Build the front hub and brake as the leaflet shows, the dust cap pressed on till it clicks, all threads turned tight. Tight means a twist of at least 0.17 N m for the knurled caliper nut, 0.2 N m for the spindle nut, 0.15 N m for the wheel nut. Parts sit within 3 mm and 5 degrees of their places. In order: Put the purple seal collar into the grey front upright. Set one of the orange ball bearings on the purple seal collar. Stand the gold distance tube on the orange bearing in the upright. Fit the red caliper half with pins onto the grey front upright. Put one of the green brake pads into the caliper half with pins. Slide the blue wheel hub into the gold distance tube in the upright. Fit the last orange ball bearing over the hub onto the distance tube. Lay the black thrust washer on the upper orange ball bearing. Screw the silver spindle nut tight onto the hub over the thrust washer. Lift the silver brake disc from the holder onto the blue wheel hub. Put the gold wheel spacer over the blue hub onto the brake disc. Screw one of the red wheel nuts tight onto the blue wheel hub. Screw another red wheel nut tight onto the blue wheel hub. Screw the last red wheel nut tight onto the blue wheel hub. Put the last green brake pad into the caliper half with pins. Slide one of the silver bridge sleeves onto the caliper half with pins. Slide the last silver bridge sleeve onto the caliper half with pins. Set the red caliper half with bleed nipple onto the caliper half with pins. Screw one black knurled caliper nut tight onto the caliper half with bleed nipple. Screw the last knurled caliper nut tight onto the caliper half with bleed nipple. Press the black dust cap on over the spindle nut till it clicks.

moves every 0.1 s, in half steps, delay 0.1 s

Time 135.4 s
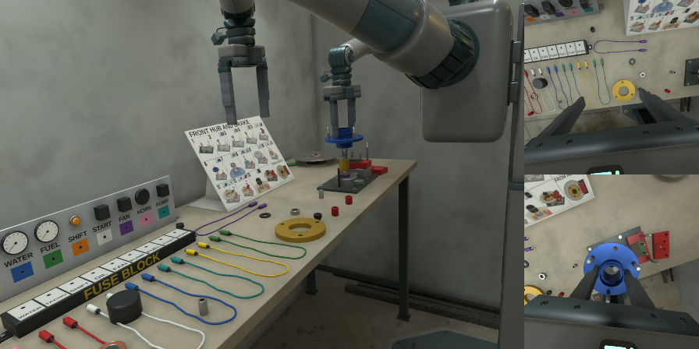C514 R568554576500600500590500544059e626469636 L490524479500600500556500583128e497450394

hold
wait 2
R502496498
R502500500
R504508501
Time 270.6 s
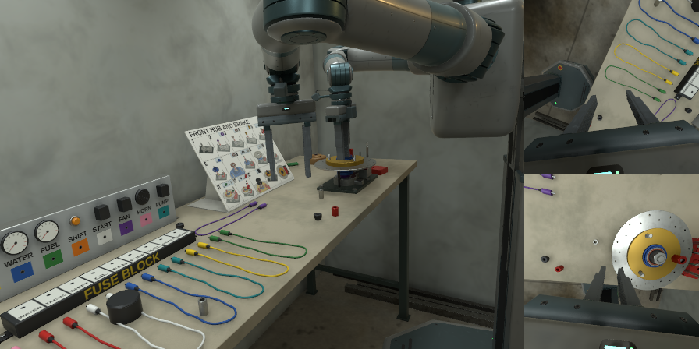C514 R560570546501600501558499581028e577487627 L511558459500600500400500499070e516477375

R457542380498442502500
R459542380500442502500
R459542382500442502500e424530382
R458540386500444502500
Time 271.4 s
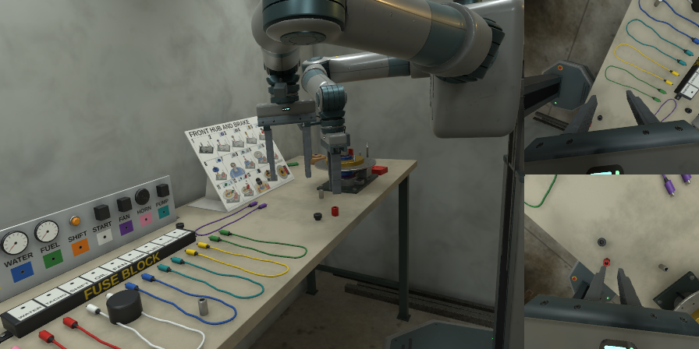C514 R545585506500600501494499600028e550498588 L511558458500600500400500499070e516477375

hold
hold
R502498500500500500500
hold
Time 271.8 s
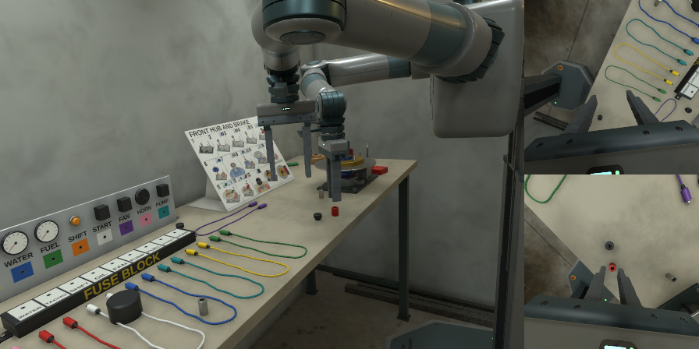C514 R544588503500600500488500599028e549500585 L511558459500600500400500499070e516477375

hold
R501518504500500500509
R501536506500498500500
R503550506
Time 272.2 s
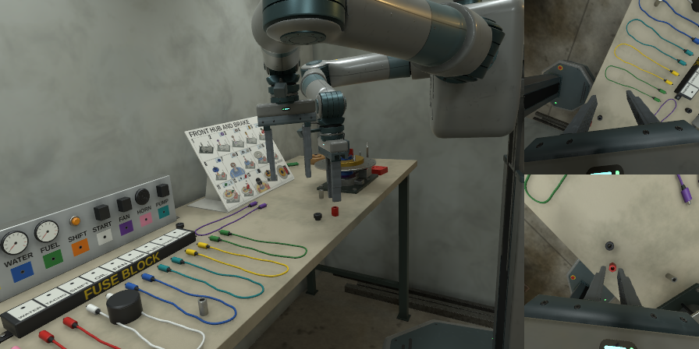C514 R544589503500600500488500599030e549501585 L511558458500600500400500499070e516477375

R501546504
R504532502
R502514500
hold
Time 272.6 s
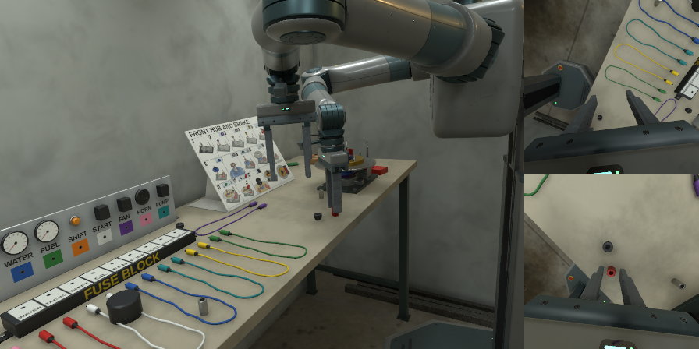C514 R544597504500600500487500599037e549507585 L511558458500600500400500499070e516477375

hold
hold
R502498500500500500463
hold
hold
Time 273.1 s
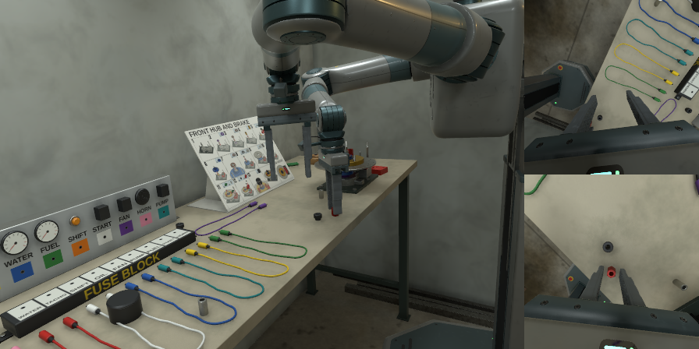C514 R544598504500600500487500599037e549507585 L511558458500600500400500499070e516477375

hold
R502488500
R502468500
R503436504500498500500e499454508
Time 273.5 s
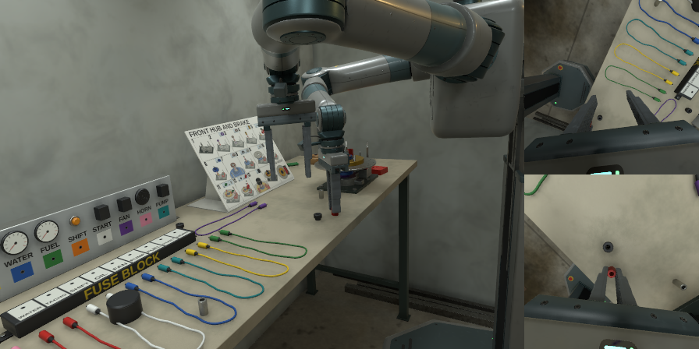C514 R544597503500600500487500599018e549507585 L511558458500600500400500499070e516477375

R505406509500496500500e500428514
R508398533500480500500
R513414570500456500500
R517436605500436500500
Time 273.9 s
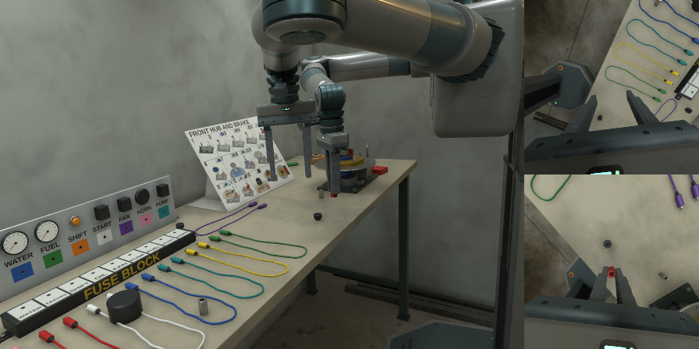C514 R545582507500600500480500598018e550496588 L511558458500600500400500499070e516477375

R520454626500424500500
R522464632500420500500
R524468632502418498500
R524470632502416498500e591470608
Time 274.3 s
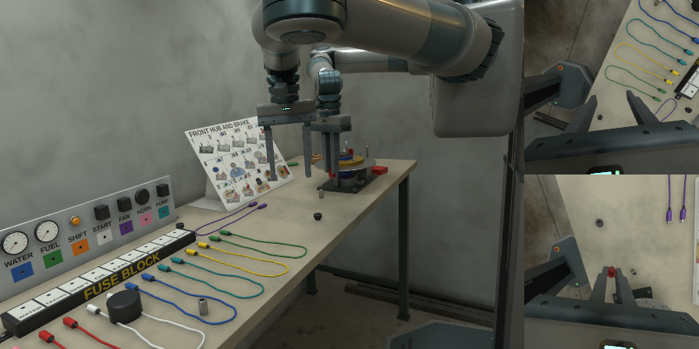C514 R547573528499600499439500579018e560488608 L511558459500600500400500499070e516477375

R522470632502416498500e600468605
R522470632502416500500e606472598
R521470634500416500500e617478595
R524472632500418500500
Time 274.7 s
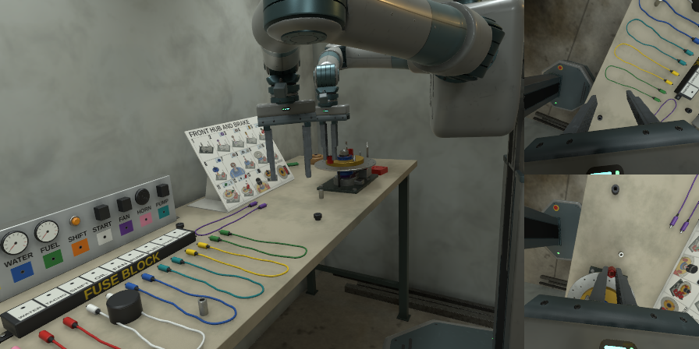C514 R551568552500600500408500539018e578482627 L511558458500600500400500499070e516477375

R522474626502420500500
R521482607502432500500
R514494582502446500500
R509502554502466498500
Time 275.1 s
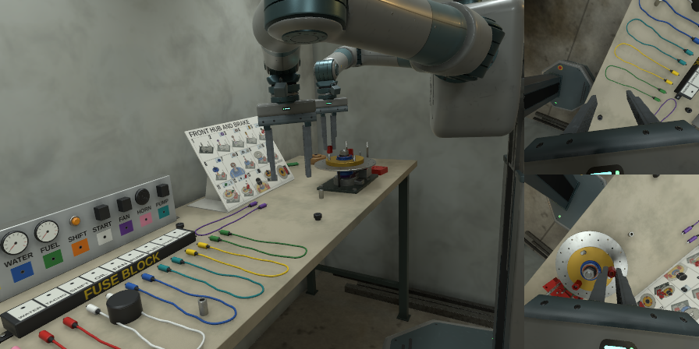C514 R554564571499600499400499498018e599481642 L512558459500600500400500499070e516477375

R505504527502482498500
hold
hold
hold
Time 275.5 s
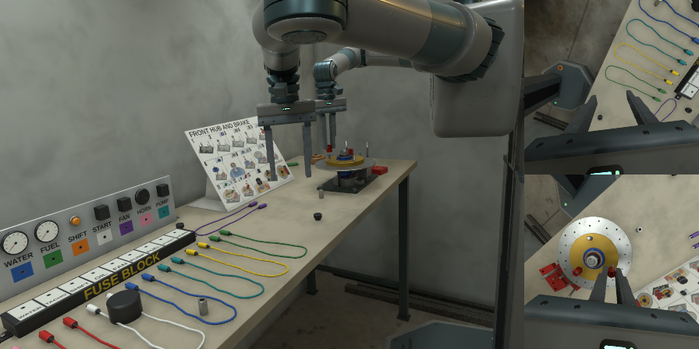C514 R555565578500600500402500482018e604482645 L511558459500600500400500499070e516477375

hold
R500506498
R498516498
R500522498
R500522500500500502500
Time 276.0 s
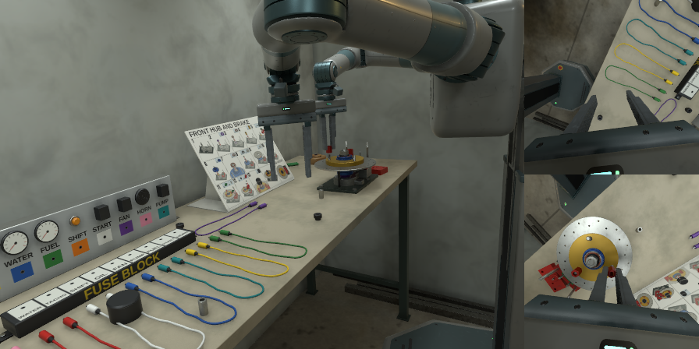C514 R554566578500600500402500482018e604482644 L512558459500600500400500499070e516477375

R502522500e500510502
R502520500e500508502
R504514501
hold
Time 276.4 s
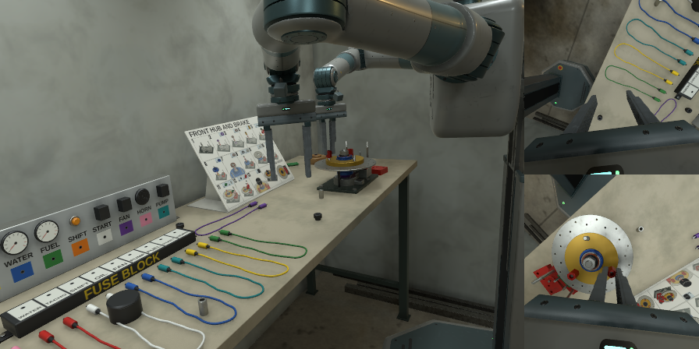C514 R554570578500600500402500482018e603485645 L511558459500600500400500499070e516477375

hold
R502502500500544500500
R502502500500590500500
R502502500500622500500e494506497
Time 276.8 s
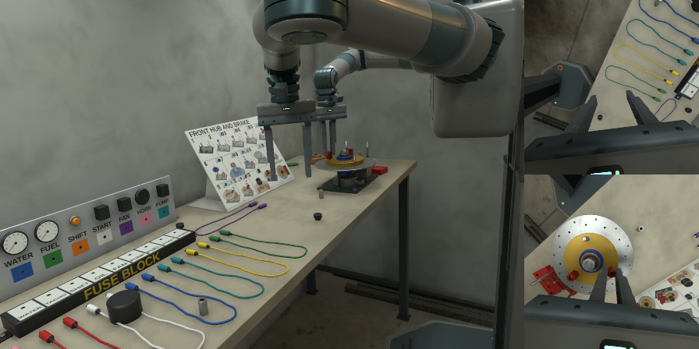C514 R554571578499600500401500483018e603485645 L511558459500600500400500499070e516477375

R502502500498628500500
R500502500498630500500
R500502500500632500500e500504502
R500502500500632500500
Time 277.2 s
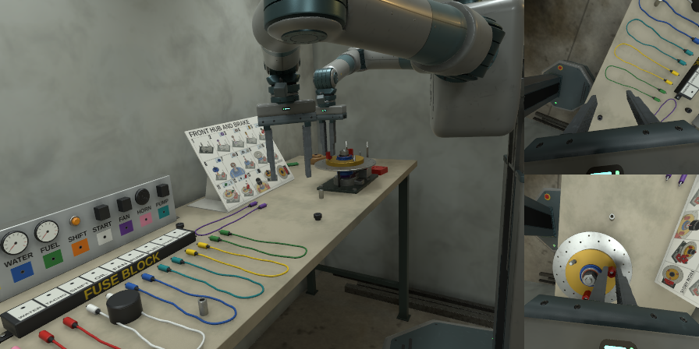C514 R554571578500600500419500559018e603486645 L511558459500600500400500499070e516477375

R500502500500632500500
R500502500500630502500e502506502
R502502500500630502500
R502502500500632502500
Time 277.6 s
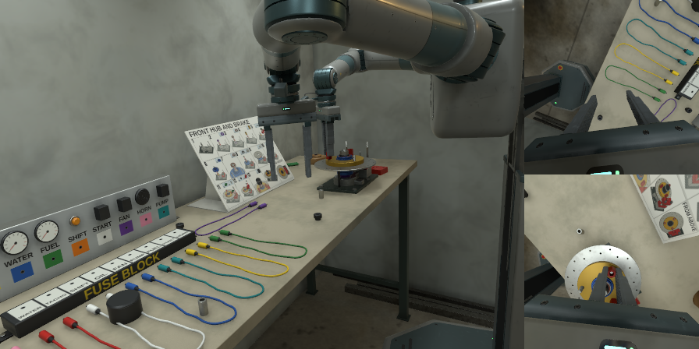C514 R554571578500600500477500597018e603487645 L512558459500600500400500499070e516477375

R502502500500632502500e502506502
R500502500500632502500
R500502500500630502500e498502500
R500502500500632500500
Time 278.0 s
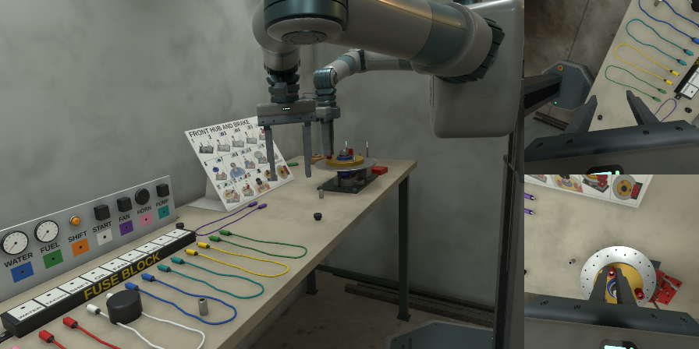C514 R554571578500600500562500579018e604487645 L511558459500600500400500499070e516477375

R500502500500632502500
R502502500500632502500e498506498
R502502500500624502500
R502502500500586500500
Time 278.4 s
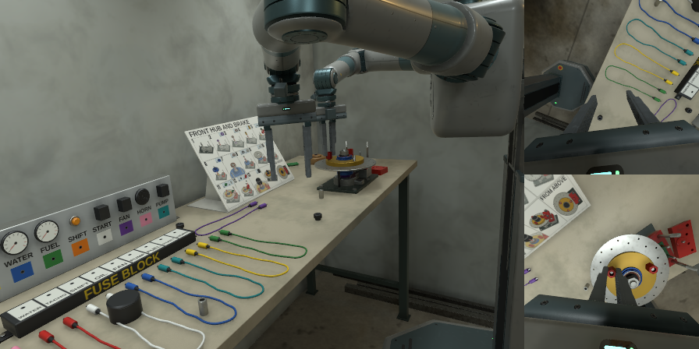C514 R554571578500600500599500511018e604488645 L512558459500600500400500499070e516477375

R500502500500544500500
hold
hold
hold
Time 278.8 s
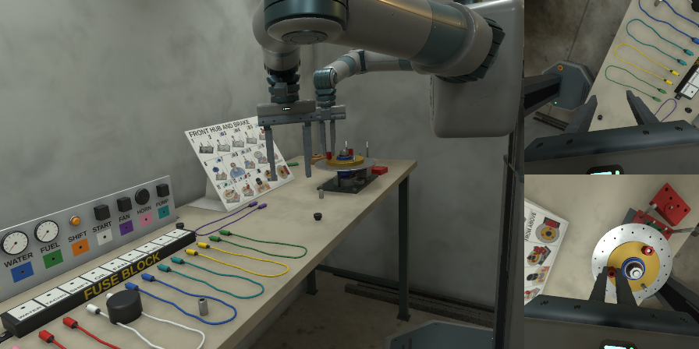C514 R554571578500600500596500473018e604488645 L512558459500600500400500499070e516477375

R500502500500500502510
hold
R502500500500494500500
R504498499500454500500
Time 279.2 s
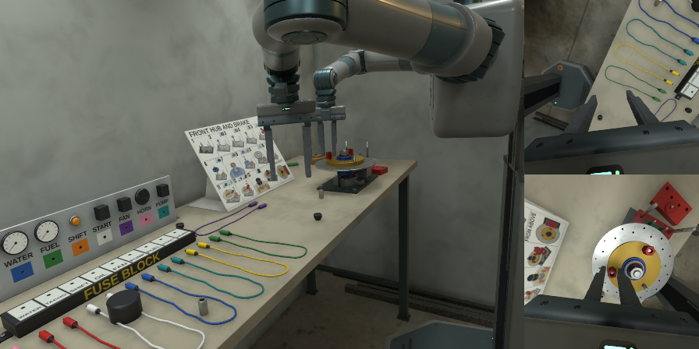C514 R554572578500600500596500473028e604489645 L511558459500600500400500499070e516477375

R504496499500410500500e496494498
R502498498500378500500
R502498500500366500500
R502500500500364500500e500496500
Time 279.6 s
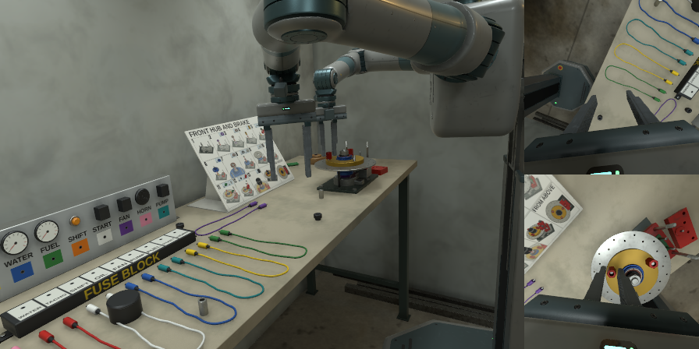C514 R554571578500600500599500516028e604488645 L511558459500600500400500499070e516476375

R502498500500364500500
R502496500500364500500
R502496500500364500500e496494498
R502498500500364500500
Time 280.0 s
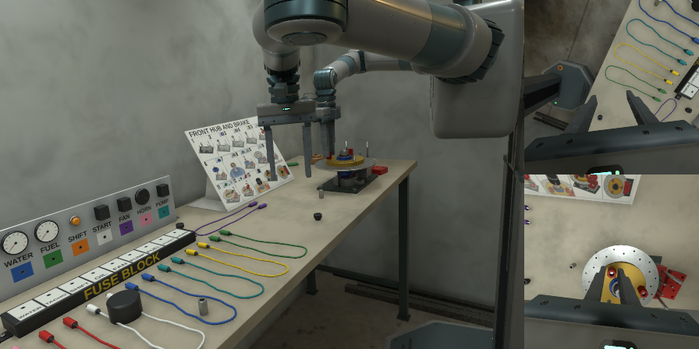C514 R554571578500600500554500584028e603488645 L511558459500600500400500499070e516477375

R502500500500364502500e498492498
R502500500500364500500
R502498500500364500500
R502498500500364500500e500496500
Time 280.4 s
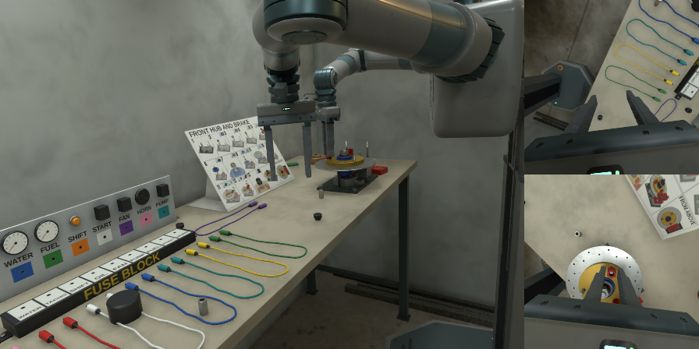C514 R554571578500600500474500597028e603486645 L511558459500600500400500499070e516477375

R502498500500364500500
R502498500500364500500
R502498498500364500500e498496500
R502498498500364500500
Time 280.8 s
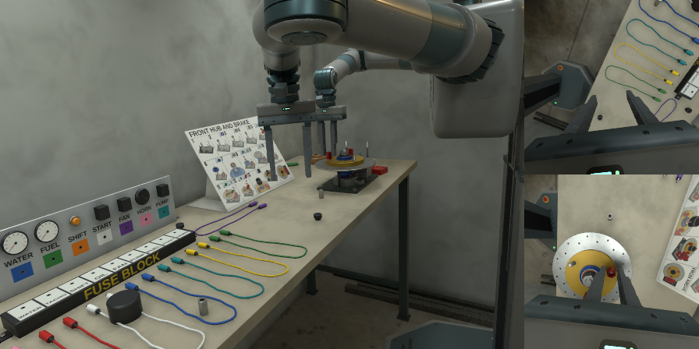C514 R554571578500600500411500545028e603486645 L511558459500600500400500499070e516477375

R502498500500364500500
R502498500500364500500e500496500
R502498500500370500500
R502498500500410500500
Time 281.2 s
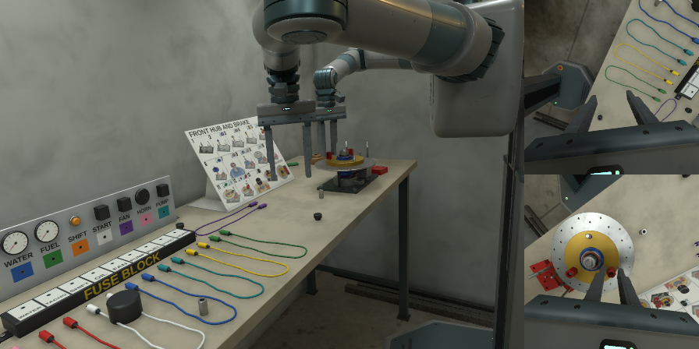C514 R554571578500600500403500474028e603485645 L511558459500600500400500499070e516477375

R502498500500454500500
hold
hold
hold
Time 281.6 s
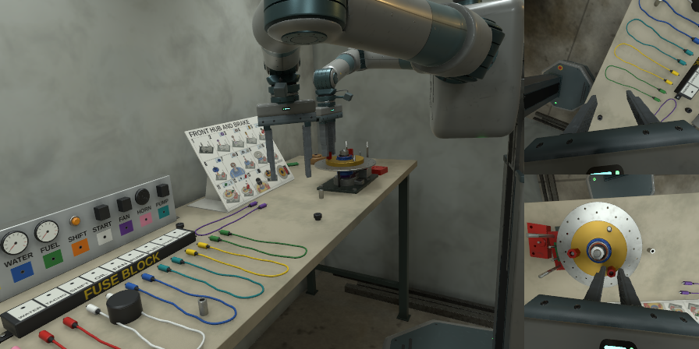C514 R554571578500600500428500430028e603485645 L511558459500600500400500499070e516477375

R502498498500500500472
hold
R502498498
hold
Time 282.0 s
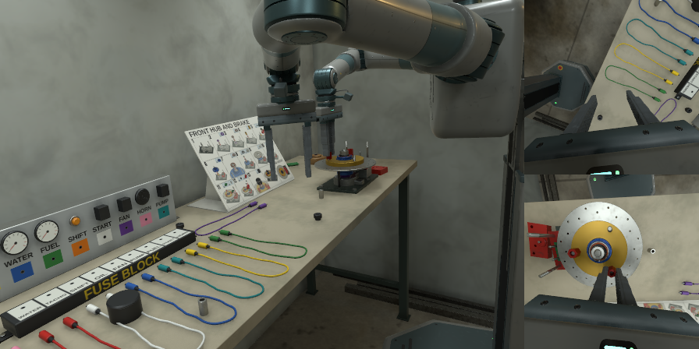C514 R554571578500600500428500430018e603485645 L511558459500600500400500499070e516477375

R502498498500508500500
R502498498500548500500e498498500
R502498498500592500500
R502500498500622500500
R502500498500634500500e500504502
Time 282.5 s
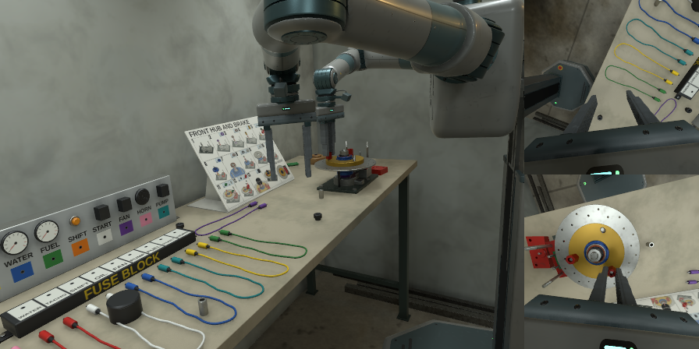C514 R554571578500600500413500450018e603485645 L511558459500600500400500499070e516477375

R502500498500636500500
R502500498500636500500
R500500498500636500500e500504502
R500500498500636500500
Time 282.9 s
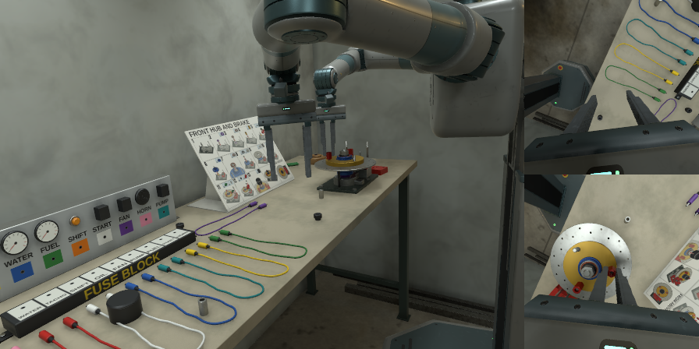C514 R554571578500600500404500529018e603486645 L512558459500600500400500499070e516477375

R500500498500638500500
R500500498500638502500e498502500
R500500498500638502500
R500500500500636500500
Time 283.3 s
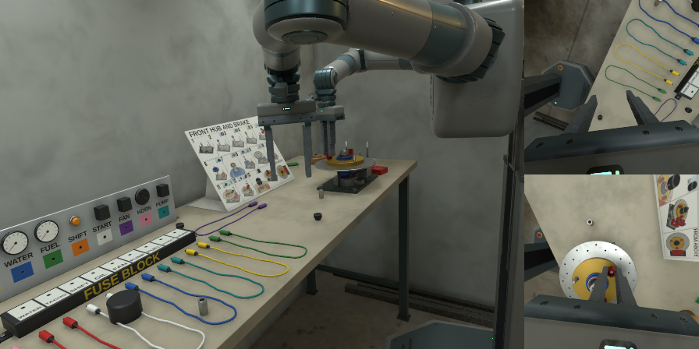C514 R554571578500600500458500591018e603486645 L512558459500600500400500499070e516477375

R500500500500636500500e498506500
R500500500500636502500
R500500500500636502500
R500500500500636502500e500506500
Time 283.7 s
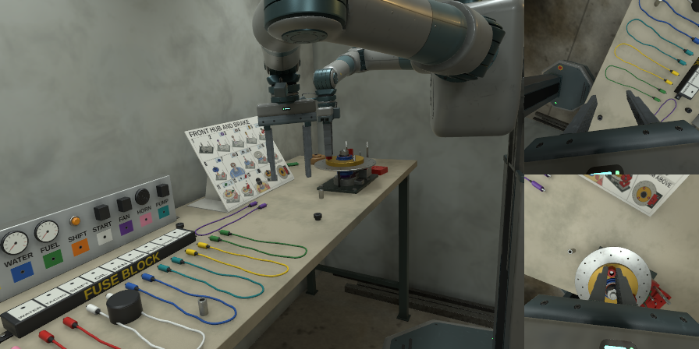C514 R554571578500600500540500592018e603487645 L512558459500600500400500499070e516477375

R500500500500638500500
R500500500500638500500
R500500500500638502500e500504500
R500500500500628502500
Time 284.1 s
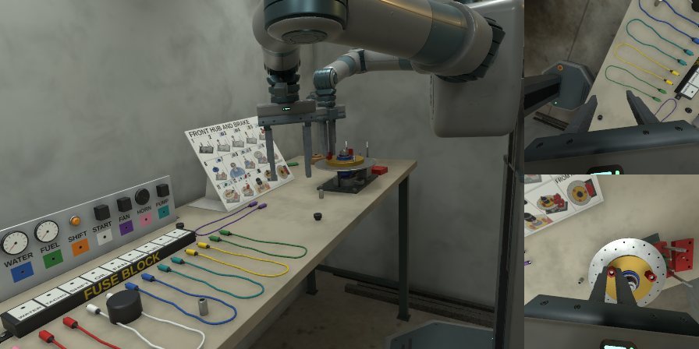C514 R554571578500600500595500532018e604488645 L511558459500600500400500499070e516477375

R502500500500590500500
hold
hold
hold
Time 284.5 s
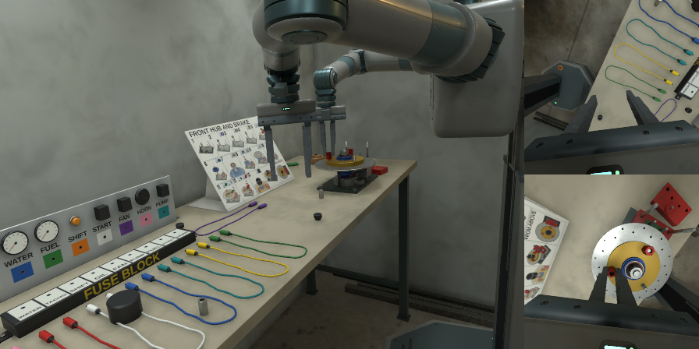C514 R554571578500600500596500473018e604489645 L511558459500600500400500499070e516477375

hold
R502500500500500500510
hold
hold
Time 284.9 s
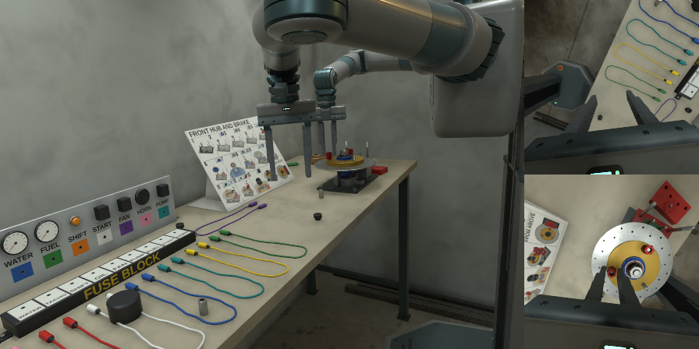C514 R554571578500600500596500472028e604489645 L511558459500600500400500499070e516477375

R502498500
R502498500500492502500
R502498500500454502500
R502498500500410500500e496494498
R502498500502378500500
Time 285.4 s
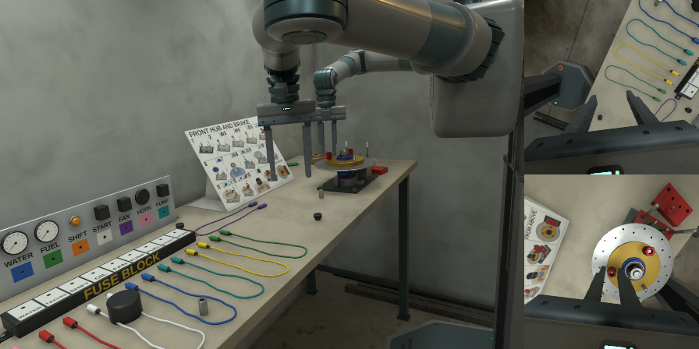C514 R554572578500600500598500480028e604489645 L511558459500600500400500499070e516477375

R502498500502366500500
R502498498500364500500e498496500
R502498498500364500500
R502498500500364500500
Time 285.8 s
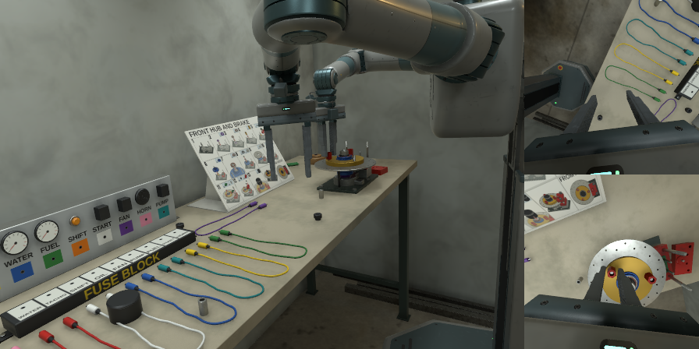C514 R554572578500600500584500554028e604488645 L511558459500600500400500499070e516477375

R502500500500364500500e496494498
R502498500500364500500
R502498500500364500500
R502498500500364500500e502496502
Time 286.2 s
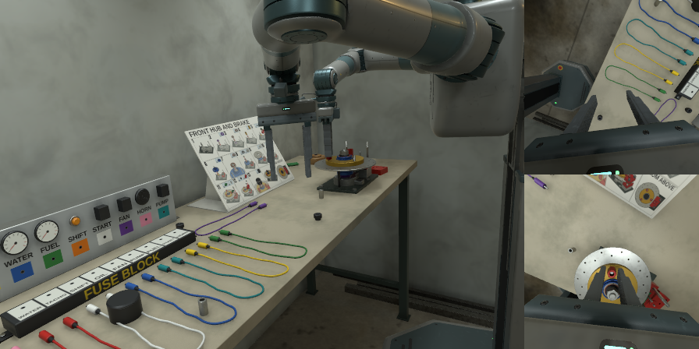C514 R554572578500600500516500599028e603487645 L511558459500600500400500499070e516477375

R502498500500364500500
R502498500500364500500e496494498
R502498500500364500500
R502498500500364500500
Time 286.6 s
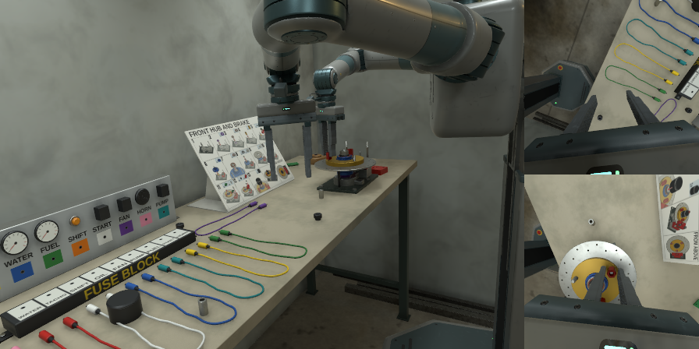C514 R554571578500600500437500578028e603486645 L511558459500600500400500499070e516477375

R502500500500364500500e500496500
R502500500500364500500
R502498500500364500500
R502498500500364500500e500494500
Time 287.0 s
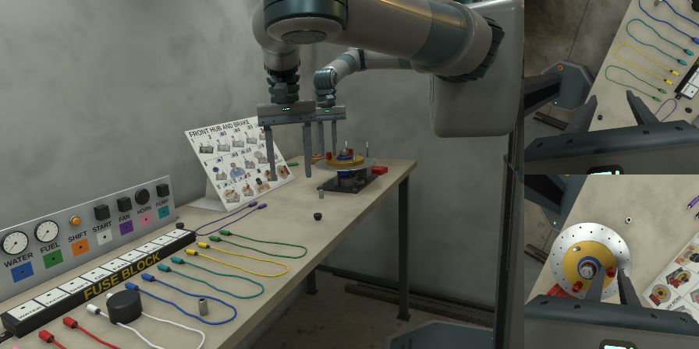C514 R554572578500600500400500506028e603485645 L511558459500600500400500499070e516477375

R502498500500372500500
R502498500500410500500
R502498498500454500500
hold
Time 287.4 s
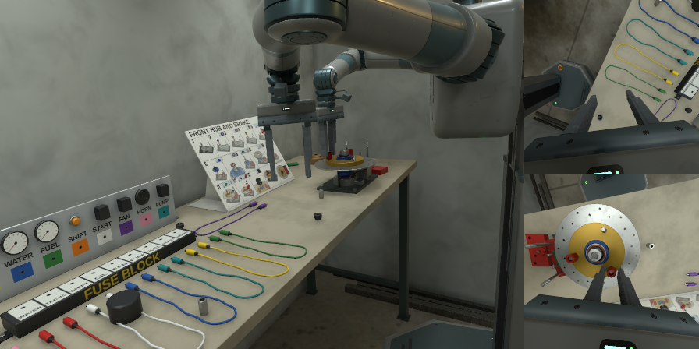C514 R554571578500600500423500436028e603485644 L511558459500600500400500499070e516477375

hold
hold
R502498500500500500472
hold
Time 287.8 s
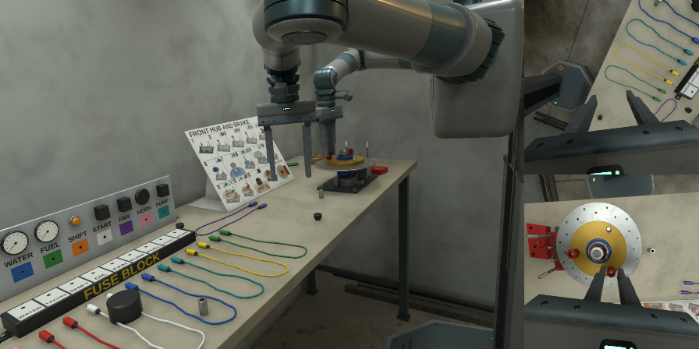C514 R554571578500600500428500431028e603485644 L511558459500600500400500499070e516477375

hold
hold
R502498500500508500500
R502498500500546500500
R502498500500592500500e496500498
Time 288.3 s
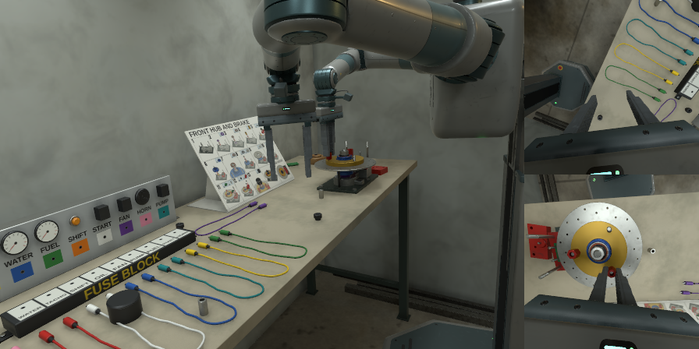C514 R554571578500600500427500432018e603485644 L511558459500600500400500499070e516477375

R502498500500622500500
R502500500500634500500
R502500500500636500500e496504498
R502500500500636500500
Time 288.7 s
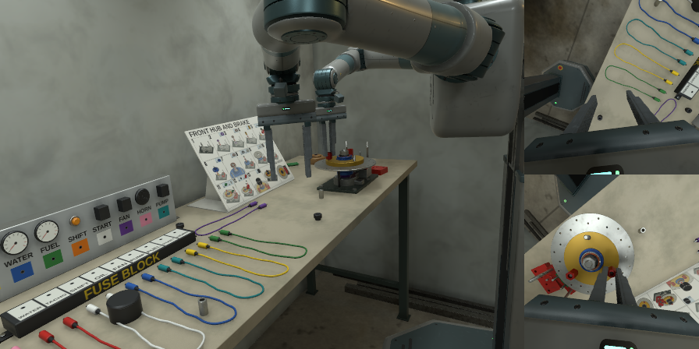C514 R554571578500600500401500489018e603485645 L511558459500600500400500499070e516477375

R502500500500636500500
R502500500500636500500e502506502
R502500500500636500500
R502500500500636500500
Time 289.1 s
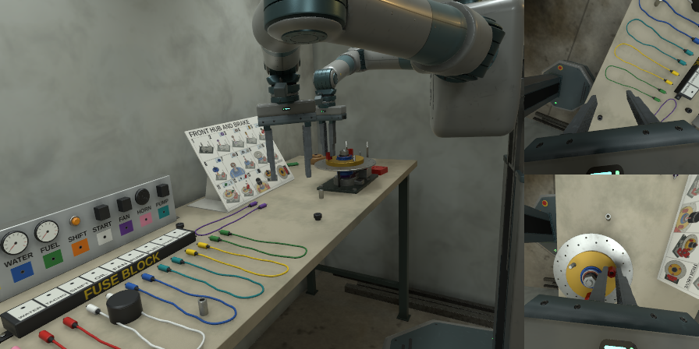C514 R554571578500600500425500566018e603486645 L511558459500600500400500499070e516477375

R502500500500636500500e496504498
R502500500500636500500
R502500500500636500500
R502500500500636500500e496506498
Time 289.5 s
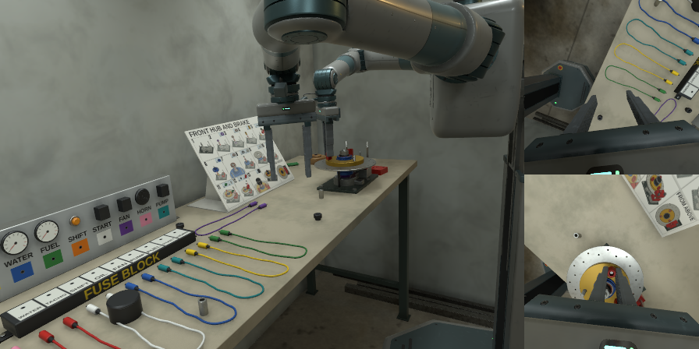C514 R554572578500600500488500599018e603487645 L511558459500600500400500499070e516477375

R502500500500636500500
R502500500500636500500
R502500500500636500500e496504498
R502500500500636500500
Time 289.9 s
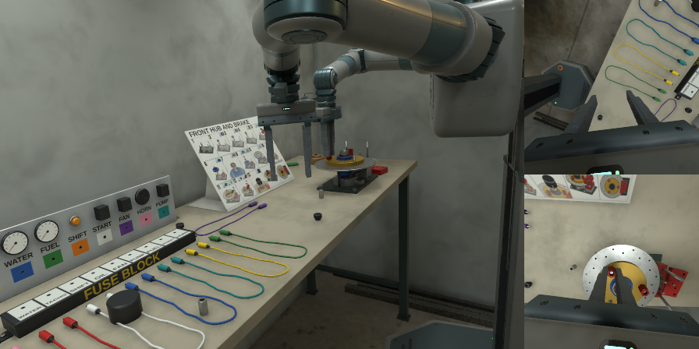C514 R554572578500600500573500568018e604488645 L511558459500600500400500499070e516477375

R502500500500636500500
R502500500500628500500e496506498
R502500500500590500500
R502500500500546500500
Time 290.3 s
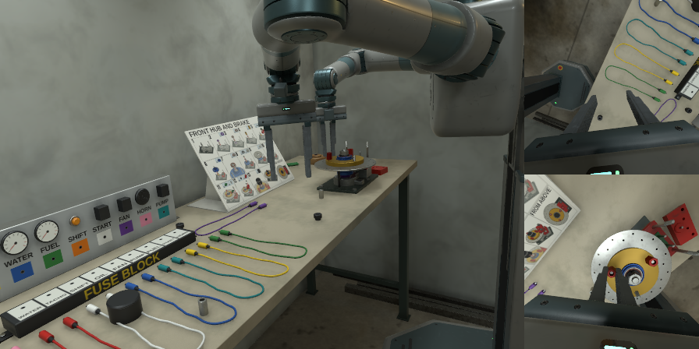C514 R554572578500600500600500492018e604489645 L511558459500600500400500499070e516477375

hold
hold
hold
R502500500500500500510
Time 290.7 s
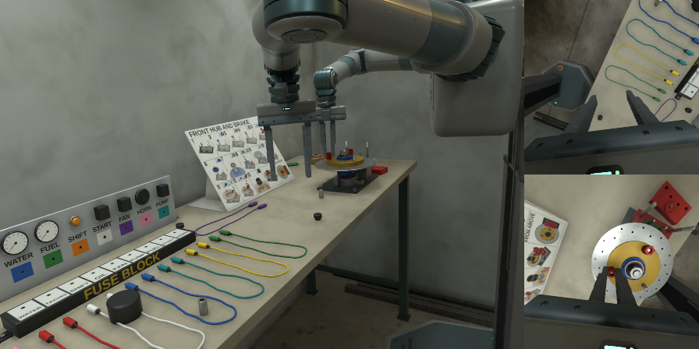C514 R554572578500600500596500472018e604489645 L511558459500600500400500499070e516476375

hold
hold
hold
R502498498500492500500
R502498498500454500500
